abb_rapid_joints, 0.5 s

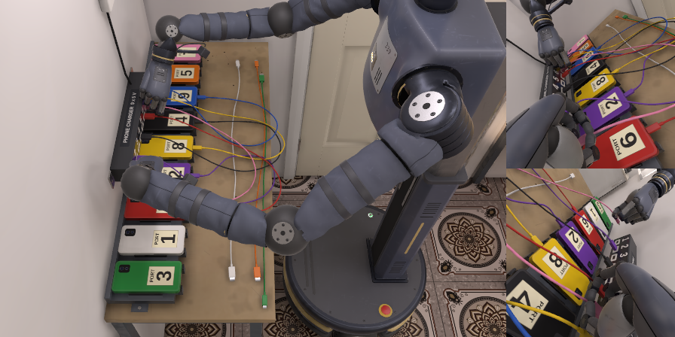R joints 46 19 -31 63 66 -71 -83, 662 -141 115, 35 0 -94, 0 100 0, 0, tips 19 40 106, 22 53 107, 7 44 66, -10 41 57, -22 41 52. L joints 56 25 -51 60 88 -72 -69, 625 131 128, 7 -4 -100, -7 100 -5, 0, tips 18 -41 107, 19 -53 108, 7 -46 63, -11 -43 55, -22 -42 51. Torso joints 821. Base. Camera 393 792 1144, 0 -58 -82, -100 0 0
T_ROB_R: MoveAbsJ [46.0,18.7,-30.5,62.6,66.0,-71.2,-83.2], vmax, fine, tool0;
T_ROB_R: g_MoveTo 0.0;
T_ROB_R: Set_thumb [19.1,40.4,106.3];
T_ROB_R: Set_index [21.8,53.2,107.3];
T_ROB_R: Set_middle [6.7,44.4,66.0];
T_ROB_R: Set_ring [-9.9,41.2,57.5];
T_ROB_R: Set_little [-21.6,40.6,51.9];
T_ROB_L: MoveAbsJ [55.9,25.4,-51.4,59.9,87.7,-71.6,-69.4], vmax, fine, tool0;
T_ROB_L: g_MoveTo 0.0;
T_ROB_L: Set_thumb [17.7,-40.9,107.2];
T_ROB_L: Set_index [18.9,-53.1,108.3];
T_ROB_L: Set_middle [6.7,-45.6,62.6];
T_ROB_L: Set_ring [-10.6,-43.5,55.4];
T_ROB_L: Set_little [-22.0,-41.7,50.8];
Set_torso [820.6];
Set_base [0.0,0.0,0.0];

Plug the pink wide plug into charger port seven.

T_ROB_R: MoveAbsJ [43.6,21.0,-30.1,70.0,65.6,-72.9,-79.1], vmax, fine, tool0;
T_ROB_R: g_MoveTo 1.0;
T_ROB_R: Set_thumb [16.7,34.5,106.6];
T_ROB_R: Set_index [18.2,58.8,107.7];
T_ROB_R: Set_middle [6.2,43.5,74.0];
T_ROB_R: Set_ring [-9.9,40.3,65.6];
T_ROB_R: Set_little [-21.3,39.2,58.0];
T_ROB_L: MoveAbsJ [50.4,29.5,-50.6,74.1,84.0,-64.7,-55.9], vmax, fine, tool0;
T_ROB_L: Set_thumb [18.9,-52.2,99.9];
T_ROB_L: Set_index [21.0,-42.6,102.1];
T_ROB_L: Set_middle [6.7,-45.6,62.7];
T_ROB_L: Set_ring [-10.9,-43.6,55.1];
T_ROB_L: Set_little [-21.5,-41.6,51.0];
